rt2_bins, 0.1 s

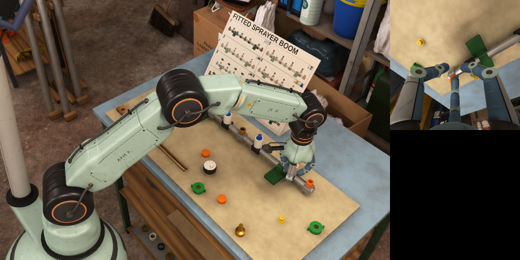R 548 -256 112, 1 0 -100, 91 41 1, 26, tips 0 -22 146, 18 11 146, -18 11 145. Base. Camera -195 -682 1104, 46 54 -71, 76 -65 0

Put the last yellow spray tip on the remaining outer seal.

0 117 122 121 128 128 146 212 128 127 129 131 129 130 126 130 130 128 128 128
